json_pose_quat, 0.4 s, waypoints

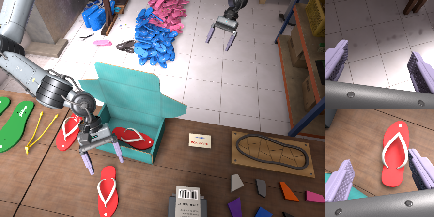R 653 -477 127, 60 -23 -77, -37 -93 -1, 86. L 530 270 97, 12 -63 -77, -98 -19 0, 94. Base. Camera 958 -521 804, -40 39 -83, 70 71 0
{"right": {"position": [0.653, -0.477, 0.127], "rotation": [0.060, 0.923, -0.178, 0.335], "gripper": 0.086}, "left": {"position": [0.530, 0.270, 0.097], "rotation": [0.217, 0.724, -0.600, 0.264], "gripper": 0.094}, "base": [0.000, 0.000, 0.000]}

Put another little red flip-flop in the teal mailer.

{"right": {"position": [0.672, -0.517, 0.052], "rotation": [0.125, 0.875, -0.343, 0.317]}, "left": {"position": [0.531, 0.270, 0.097]}}
